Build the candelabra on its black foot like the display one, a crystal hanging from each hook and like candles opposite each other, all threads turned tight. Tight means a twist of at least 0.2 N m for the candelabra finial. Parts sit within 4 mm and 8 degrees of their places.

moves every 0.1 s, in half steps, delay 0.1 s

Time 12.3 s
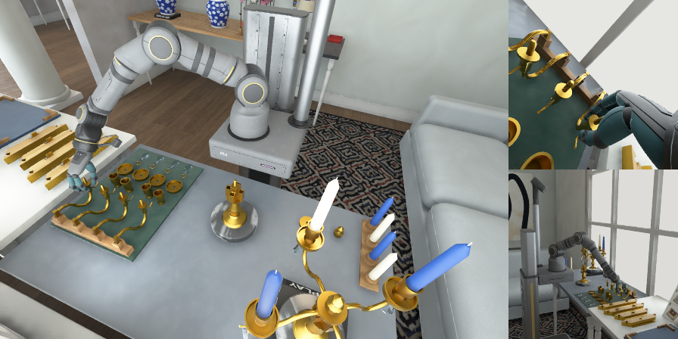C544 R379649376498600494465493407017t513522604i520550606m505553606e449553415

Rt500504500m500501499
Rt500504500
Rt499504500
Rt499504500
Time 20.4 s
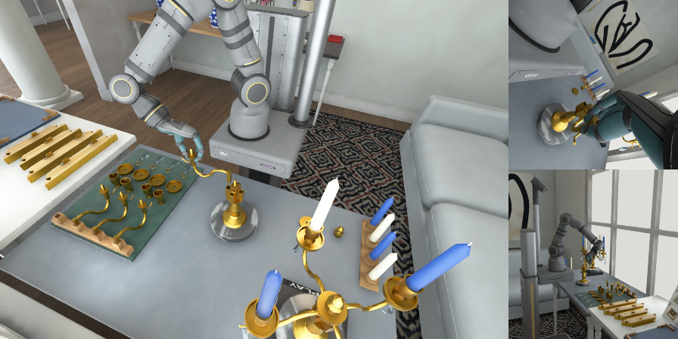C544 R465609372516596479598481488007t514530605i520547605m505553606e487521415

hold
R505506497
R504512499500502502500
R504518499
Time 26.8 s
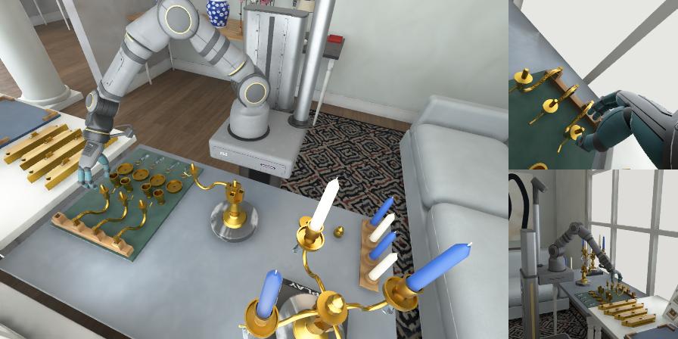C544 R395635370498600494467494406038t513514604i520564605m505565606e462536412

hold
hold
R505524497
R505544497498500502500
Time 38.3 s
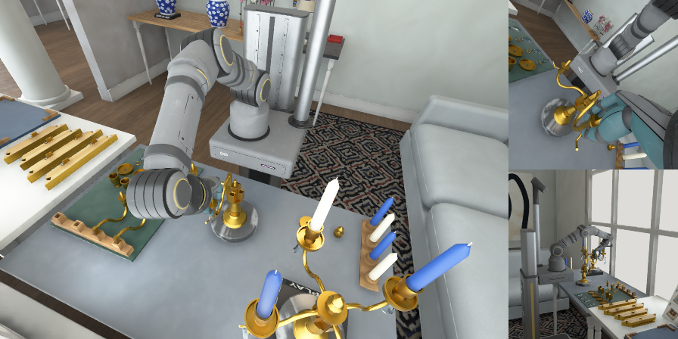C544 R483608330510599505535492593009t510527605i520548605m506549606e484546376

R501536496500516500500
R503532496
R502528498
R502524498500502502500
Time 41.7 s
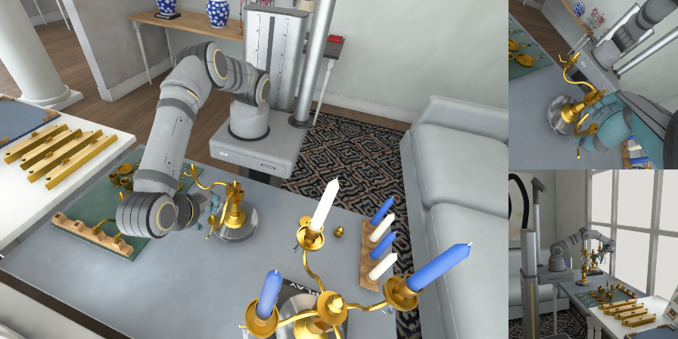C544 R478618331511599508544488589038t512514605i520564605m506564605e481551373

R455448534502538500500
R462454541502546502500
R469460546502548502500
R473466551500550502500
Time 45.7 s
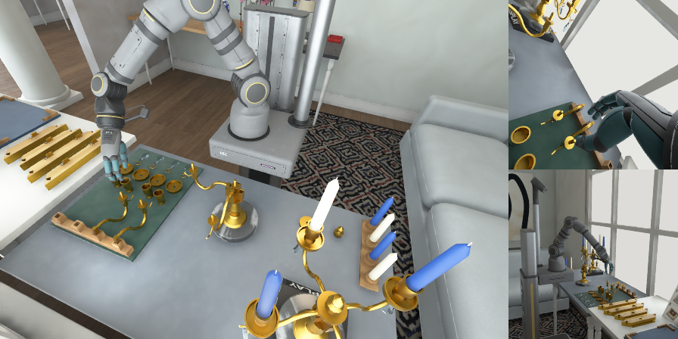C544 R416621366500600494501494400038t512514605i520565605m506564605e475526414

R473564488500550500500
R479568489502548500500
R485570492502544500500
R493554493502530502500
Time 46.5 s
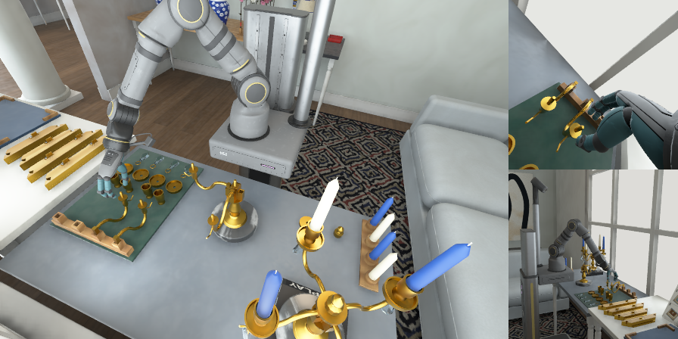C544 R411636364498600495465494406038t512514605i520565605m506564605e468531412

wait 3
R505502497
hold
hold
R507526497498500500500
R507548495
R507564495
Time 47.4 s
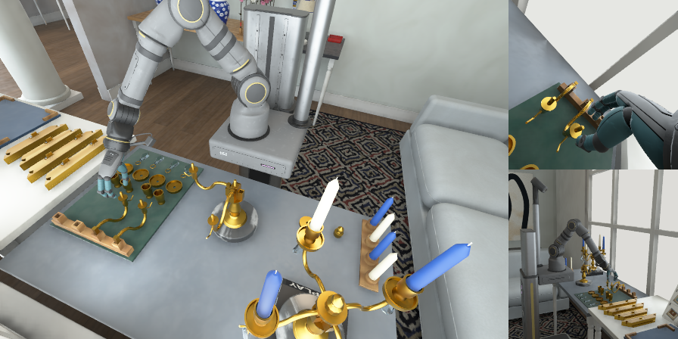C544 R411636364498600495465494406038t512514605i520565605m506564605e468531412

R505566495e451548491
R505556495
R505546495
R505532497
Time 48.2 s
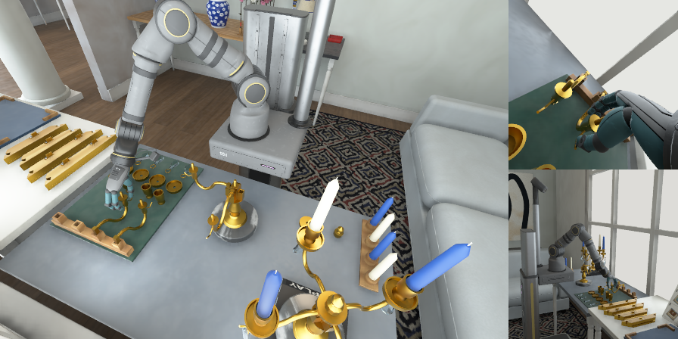C544 R411649363498600494465494406038t512514605i520565605m506564605e461539411

Rt501506500i500495500m500495500
R502502498
R502502498500502500500t500506500i500495500m500495500
Rt500505500i500495500m500495500
Rt500504500i500495500m500495500
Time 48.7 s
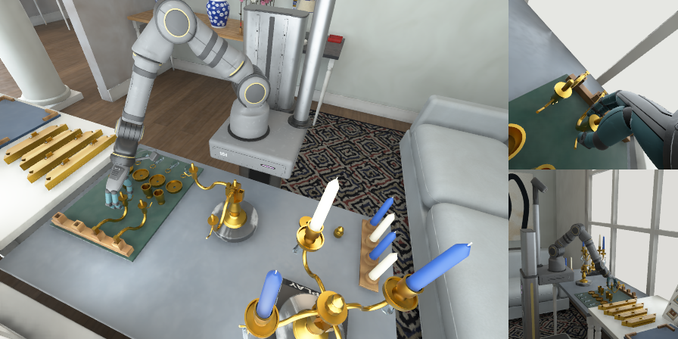C544 R411649363498600494465494406028t513519605i520560605m506560605e461539411

Rt500504500i500495500m500495500
Rt500504500i500495500m500495500
Rt500504500i500495500m500495500
Rt500505500i500495500m500495500
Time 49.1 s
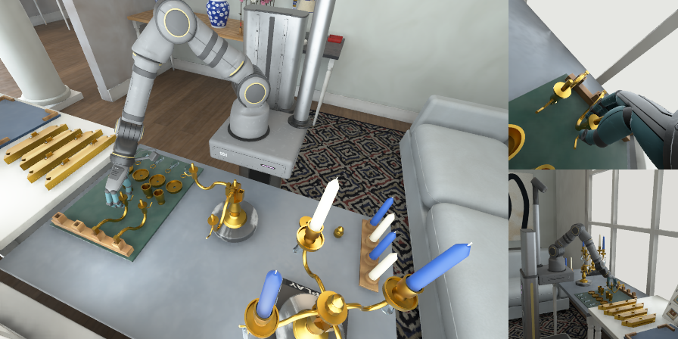C544 R411649363498600494465494407017t513524605i520554605m506554605e461539411

Rt500505500i500495500m500495500
Rt499500500i500495500m500499500
Rt500504499i500498499m500498499
Rt501510497i499497499m499495498
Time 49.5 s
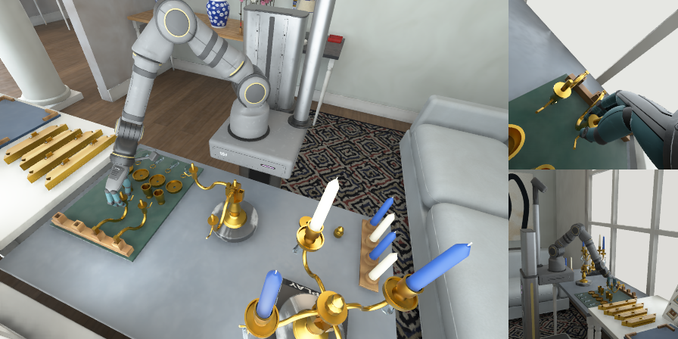C544 R411649363498600494465494407012t513525605i520549606m506550606e461538411

Rt501515495i499495498m499493497
Rt501512496i499496498m499494497
hold
Ri499496498
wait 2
Rt499504501i499495499
Rt498502501
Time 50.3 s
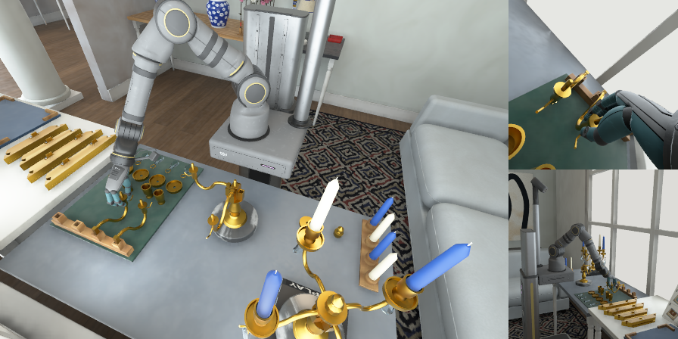C544 R411649363498600494465494407009t513528604i520549605m505549605e461539411

hold
Rt499508499
Rt499512497
Rt499513497
hold
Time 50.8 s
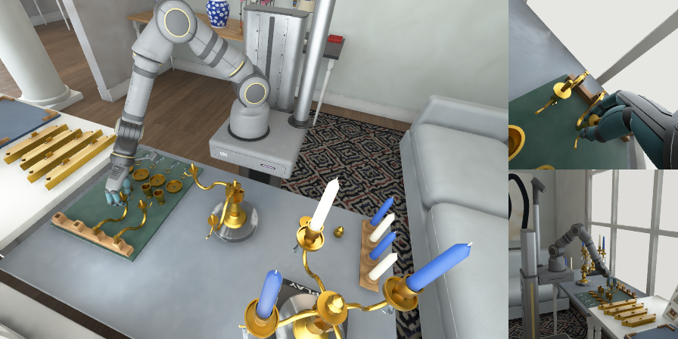C544 R411649363498600494465494407009t512527606i520548605m505549605e461538411

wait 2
R504502499493500503500
R506496499491500505500
R506486499
R506472499493500503500
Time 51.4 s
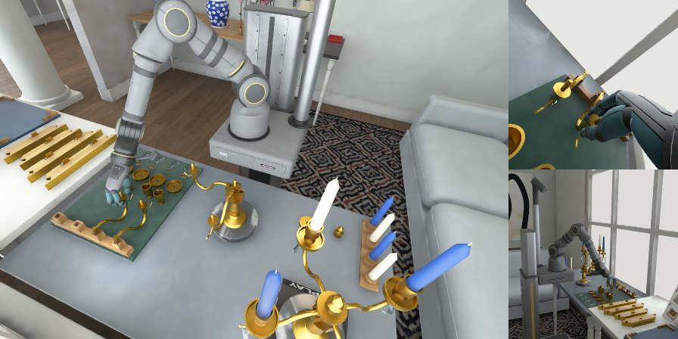C544 R411649363497600492465492407009t512527606i520549606m505550605e460538411

R504462499
R504454499
R504436499
R504412499
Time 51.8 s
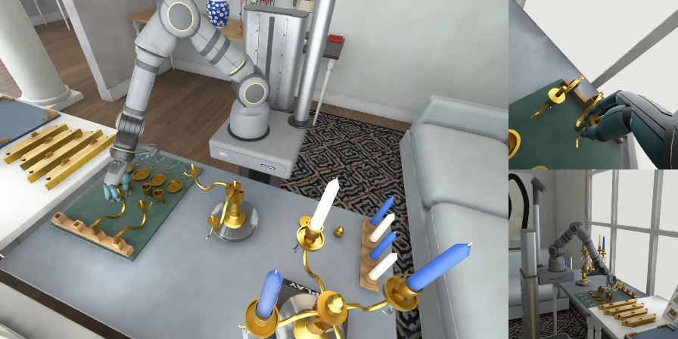C544 R411644364496599490465489407009t511528606i520549606m505550606e463535413

R504384499
R504364499
R506352499
R504352499
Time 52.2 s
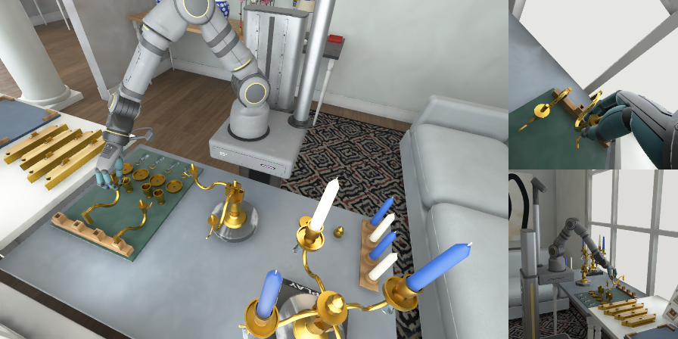C544 R411630364496599490465489407009t511528606i520549606m505550606e474527414

R504364501
R504386499
R504424499
R504460499
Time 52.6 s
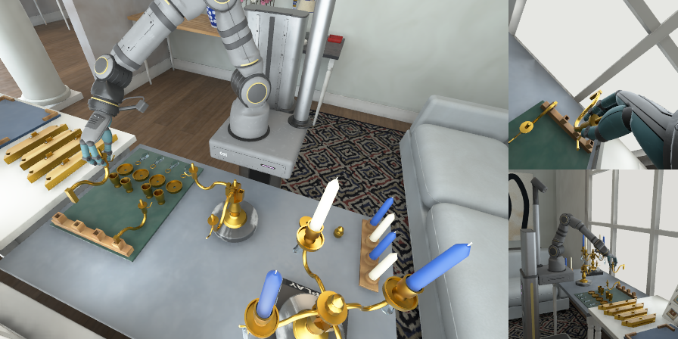C544 R411606364496599489465489407009t511528606i520549605m505550606e486521417

hold
hold
hold
hold
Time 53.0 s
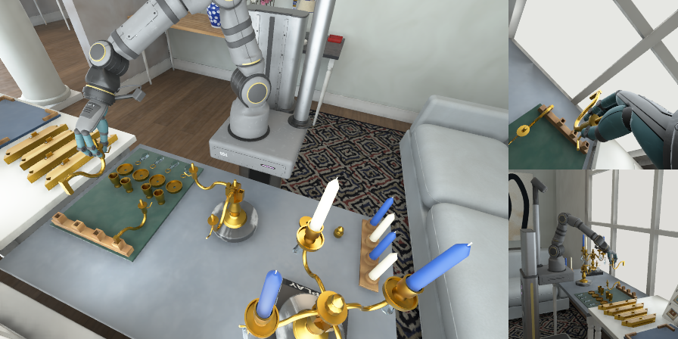C544 R411600364496599490465489407009t511528606i520549605m505550606e489520418

B495506500
B486516500
B475528500
B467538501
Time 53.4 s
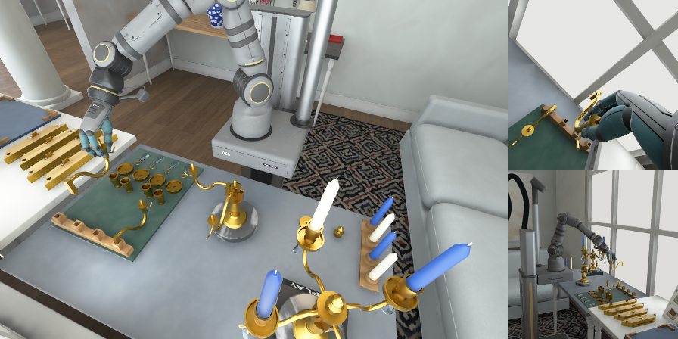C544 R415601365497599490465489407009t511528606i520549605m505550606e492520419

B461545501
B458548501
B458552501
B462548500
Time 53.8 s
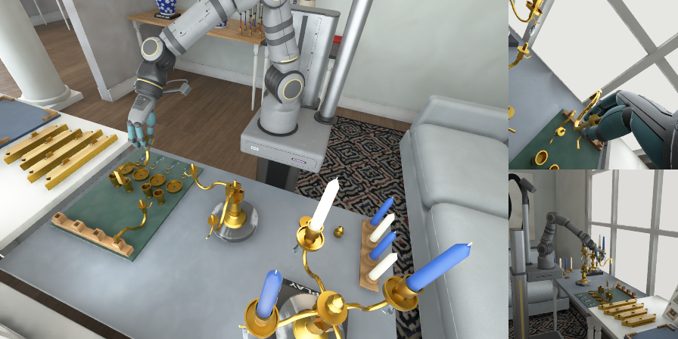C544 R441599373495599490465489407009t511528606i520549605m505550606e510520427

B468537500
B477524501
B488513501
hold
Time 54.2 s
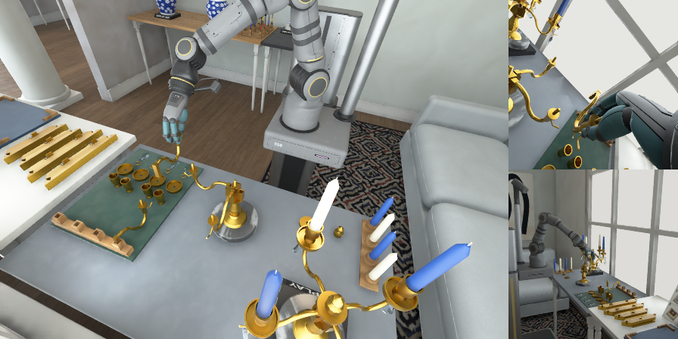C544 R456600380496599489465489407009t510528606i520549605m505550606e528522433

hold
hold
hold
hold
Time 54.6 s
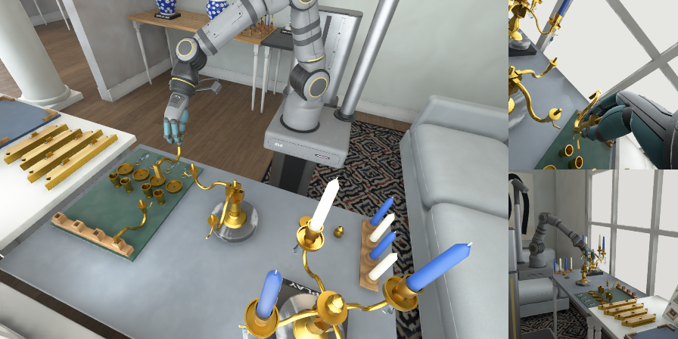C544 R456600380496599490465489407009t510528606i520549605m505550606e529522433

hold
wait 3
Re508506503
R500500500e512512504
Re516520504
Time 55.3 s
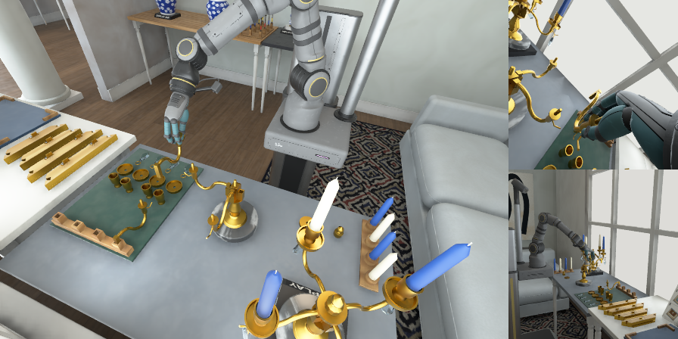C544 R456600380496599490465489407009t510528606i520549605m505550606e529522433

Re516524504
Re517528506
Re517532506
Re517538506
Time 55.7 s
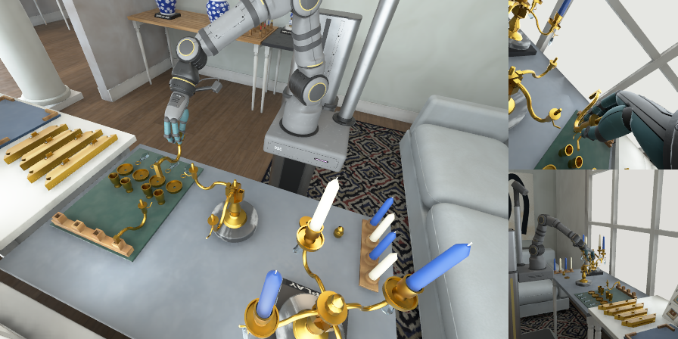C544 R456600380496599490465489407009t510528606i520549605m505550606e531525434

Re519542507
Re519546507
Re517550506
Re517552506
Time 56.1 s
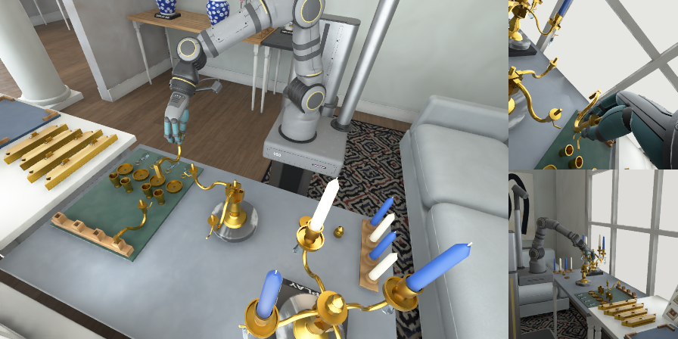C544 R456600380496599490465489407009t510528606i520549605m505550606e533532434

Re515554506
Re513554506
Re511554506
Re511554506
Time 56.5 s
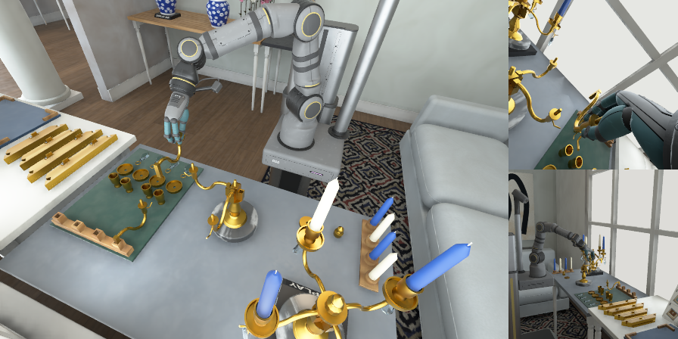C544 R456600380496599490465489407009t510528606i520549605m505550606e536540435

Re510554503
Re508554503
Re506554503
Re504556503
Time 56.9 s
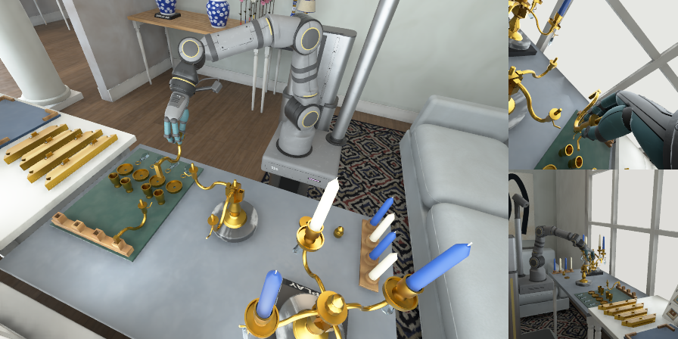C544 R456600380496599490465489407009t510528606i520549605m505550606e537548436

Re502558500
Re500560500
Re498558500
Re498550500
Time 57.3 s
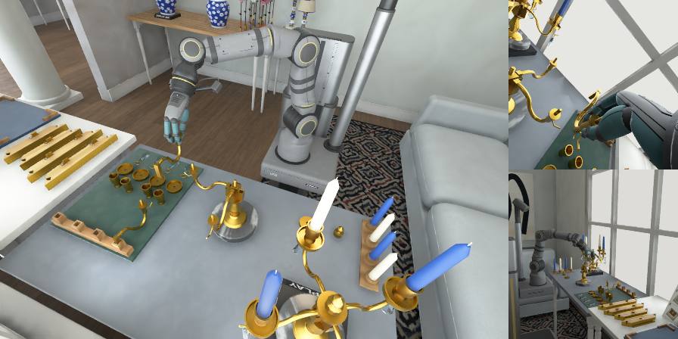C544 R456600380496599490465489407009t510528606i520549605m505550606e537557436

Re496542499
R500504500e496534497
Re496528497
hold
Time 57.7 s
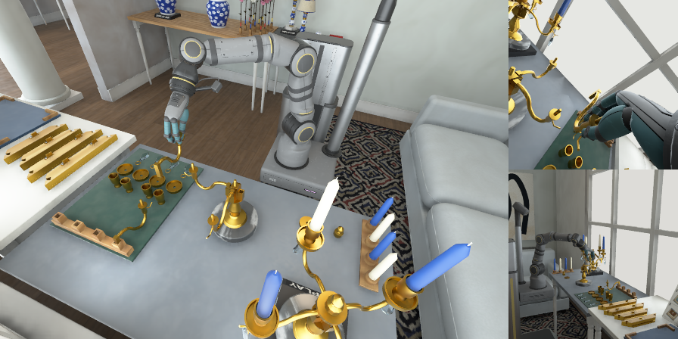C544 R456600380496599490465489407009t510528606i520549605m505550606e537565436

hold
Re498508500
hold
hold
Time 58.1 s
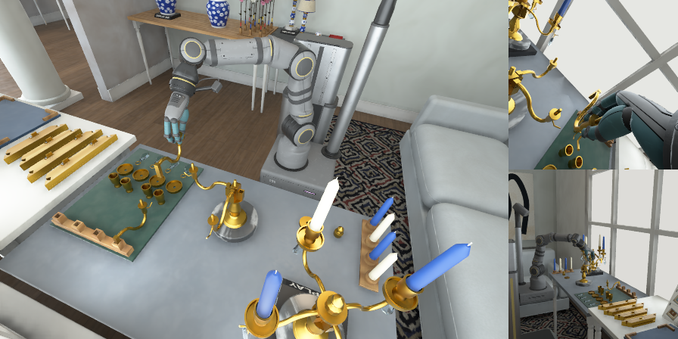C544 R456600380496599490465489407009t510528606i520549605m505550606e537567436

hold
hold
R513486478500514500500
R528472458500526500500
R548466434502540502500
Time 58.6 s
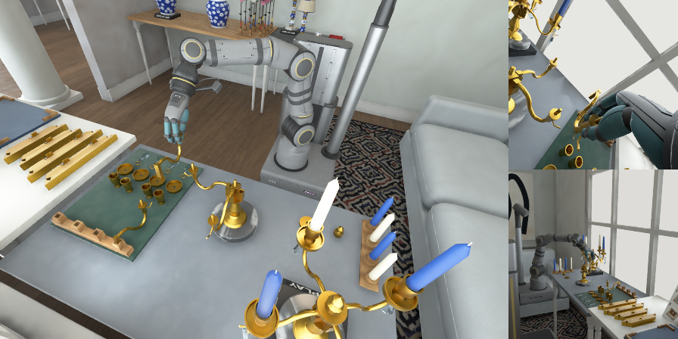C544 R456600380496599490464489407009t510528606i520549605m505550606e537567436

R557472425502546502500
R563480424502550502500
R565486426500550502500
R568490433500550502500
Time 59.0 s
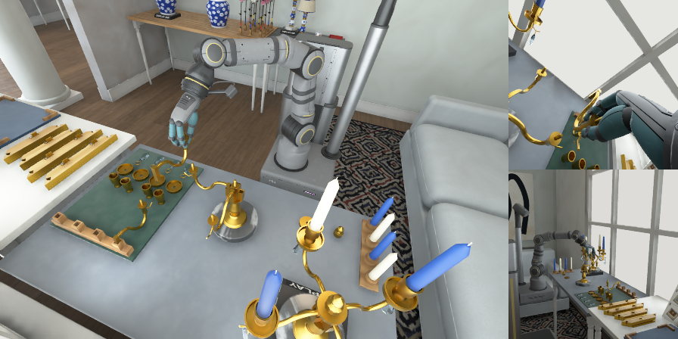C544 R464595369493599492444490418009t510528606i520549605m505550606e544566437

R570492437500550500500
R571496443502552500500
R572498450502552500500
R573500456502552500500
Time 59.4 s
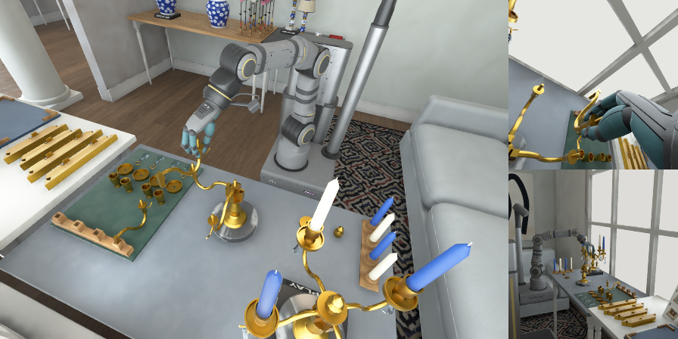C544 R475593359492600495424491435009t510528606i520549605m505550606e548566437

R574502464500552502500
R575504468500552502500
R577508473502552502500
R580510479502552500500
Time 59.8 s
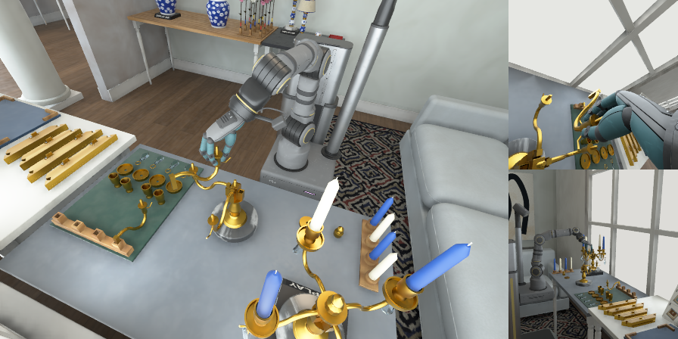C544 R486593353490600499410491458009t510528606i520549605m505551606e548566435

R581514483502552500500
R582516489502550498500
R584520494502550498500
R587524498502550498500
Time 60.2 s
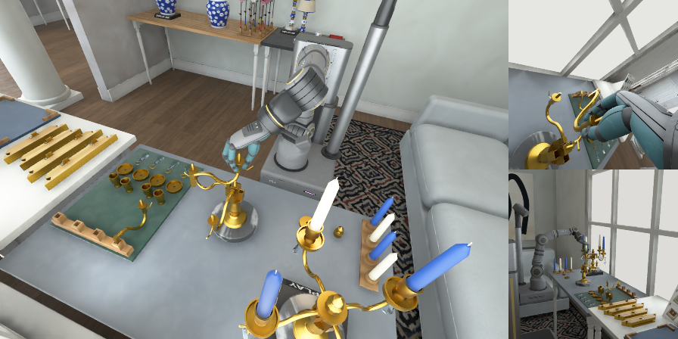C544 R499595350490599503402491485009t510528606i520549605m505551606e547567431

R589528502502552498500
R591536503502552500500
R589544501502550498500
R574556488502544498500
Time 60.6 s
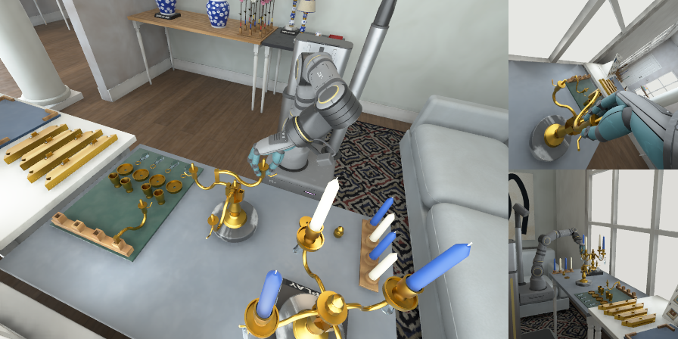C544 R513599350493600506401492512009t510528606i520549605m505551606e546568424

R553560479500538498500
R529548480
R512528488500514500500
hold
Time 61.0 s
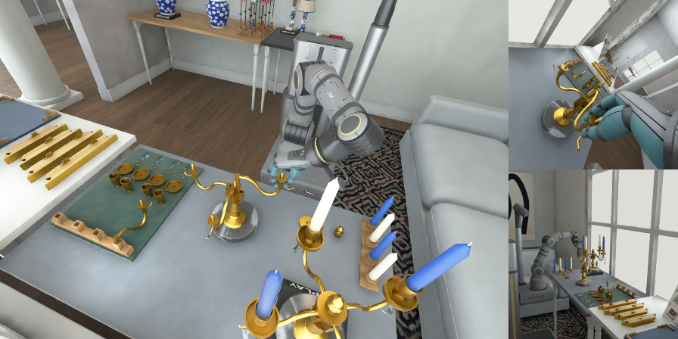C544 R523607348495600508406492533009t510528606i520549605m505551606e544571416

hold
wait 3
R498502502
R493502503
hold
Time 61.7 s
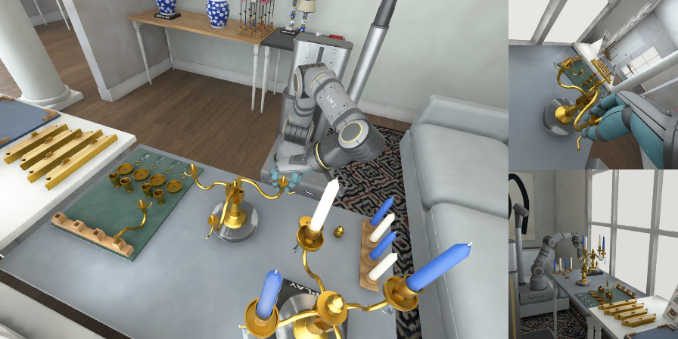C544 R524608347495600508407492535009t510528606i520549605m505551606e544572415

hold
hold
hold
R500514498500514502500
R502526498498524502500
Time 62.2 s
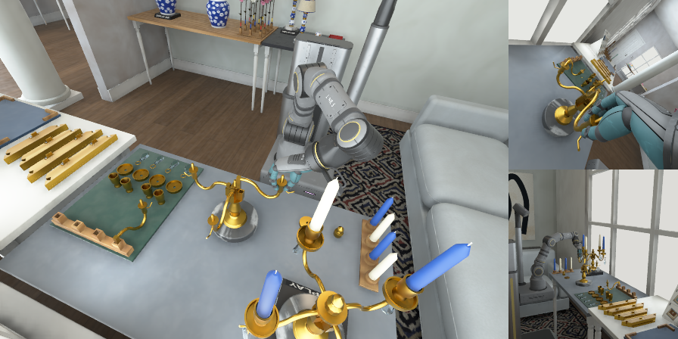C544 R523608348495600508407492535009t510528606i520549605m505551606e544572415

R504532499498524502500
R502532498498516500500
R500528500
R498526500
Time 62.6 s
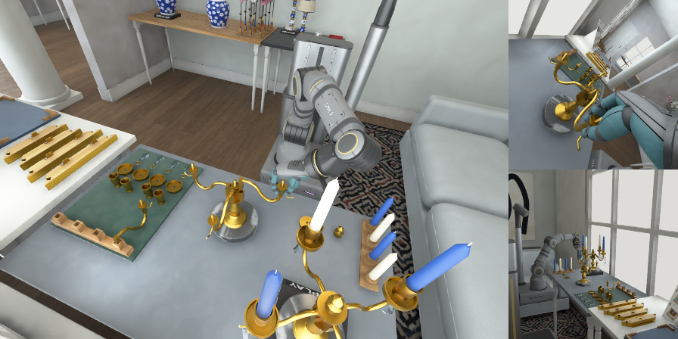C544 R524612347495600508411492546009t510528606i520549605m505551606e544573412

R498526500
R498528502
R500530502
R500530502
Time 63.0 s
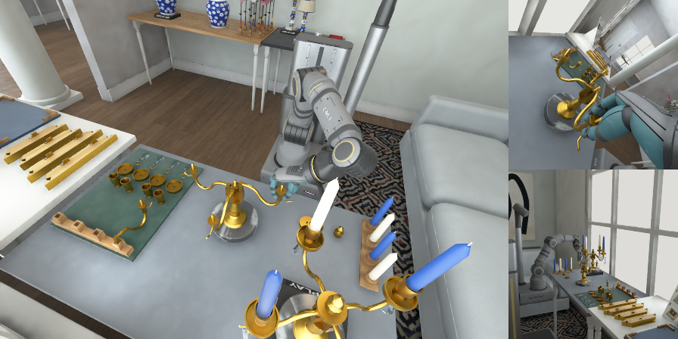C544 R524616347495600508412492546009t510528606i520549605m505551606e543573412

R500530500
R498530500
R500526500501500504500
R502520498503500508500
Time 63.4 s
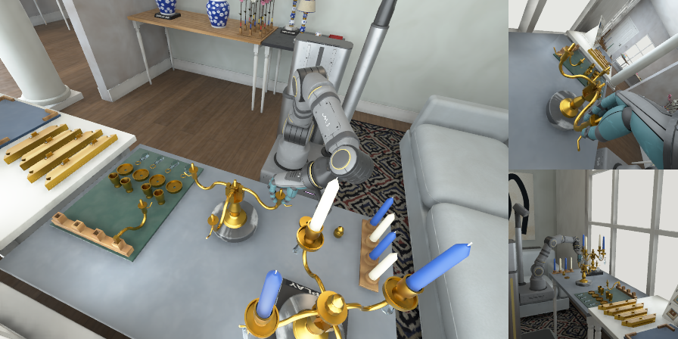C544 R524621347495600508412492546009t510528606i520549605m505551606e543573412

R502514500
R502508500501500506500
hold
hold
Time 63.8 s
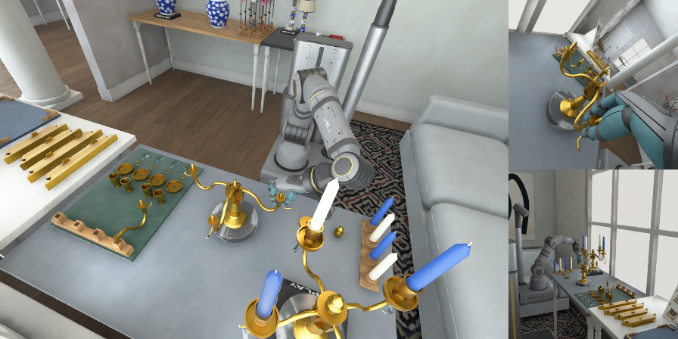C544 R524623347492599509412488546009t510528606i520548605m505551606e544574411

hold
Rt500503499i499497499m500495498
Rt500501500i500499500m500498500
Rt500499500i500501500m500501500
Rt500499500m500501500
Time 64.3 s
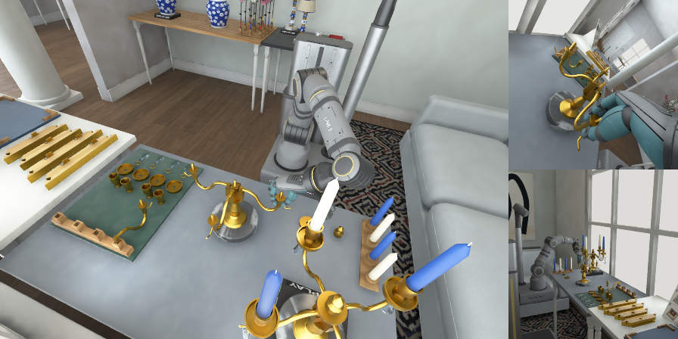C544 R524622347491599509412488546010t510527606i520549606m505551606e544574411

R498506500500502500500t500498500i500502500m500502500
Rt500498500i500503500m500502500
Rt501493499i500506499m500506499
Rt502489498i500510499m500510499
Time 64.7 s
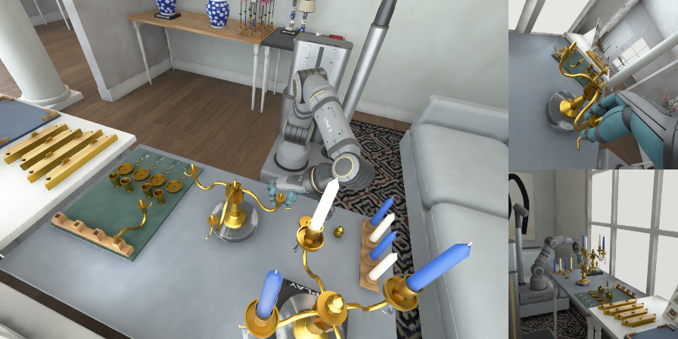C544 R524623347491599509413488547015t510525606i520552606m505554606e544574411

Rt502487498i500513500m500512499
Rt501492500i500509501m501508500
Rt501497500i500504500m501503500
R499500504
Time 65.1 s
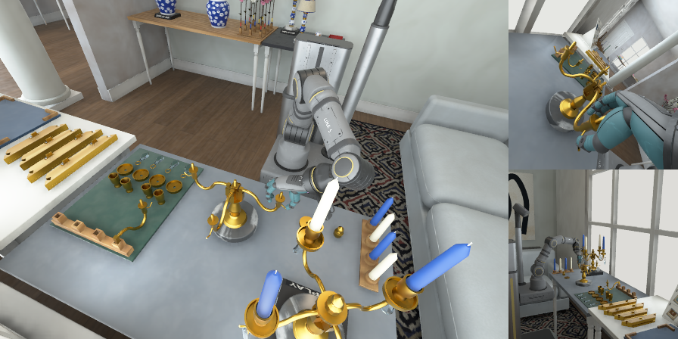C544 R524623347491599509413488547038t512514604i520564605m505565605e544574411

R506486517500498500500t501501500m500499500
R511466534
R517446549500492500500
R514434555500484500500
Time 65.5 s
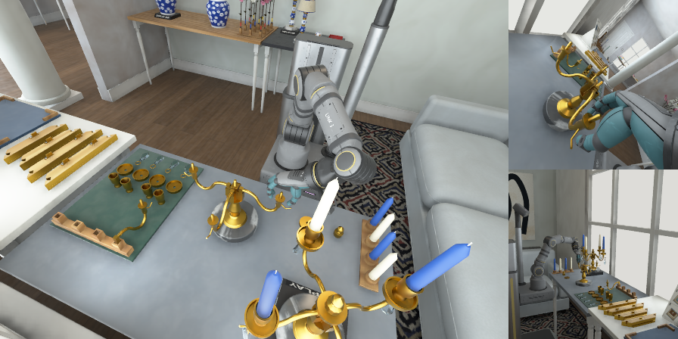C544 R525620350491599508412488546038t513514604i520564605m505565605e544573413

R497426538500472498500
R474422514500462498500
R453424487500454498500
R442430469500450500500
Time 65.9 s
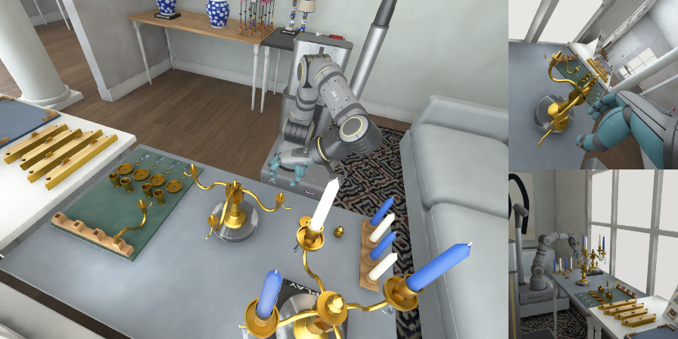C544 R525608355491599507406489533037t513514604i520564605m505564605e548568423

R435438460500448500500
R432442456498448500500
R427446457498448500500
R425450457498448500500
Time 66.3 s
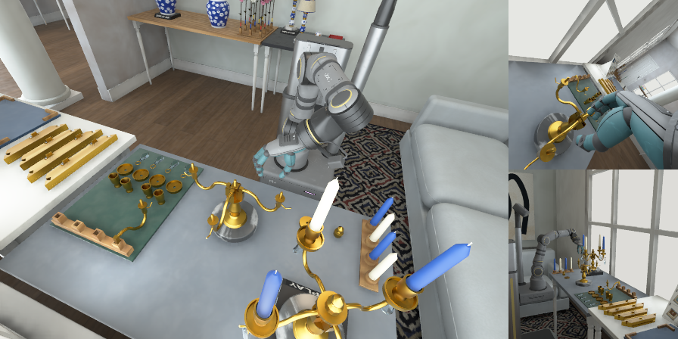C544 R515598349490599504401490506037t513514604i520564605m505564605e547568426

R421454458498448500500
R419458460498448498500
R412462463498448498500
R407466469498450498500
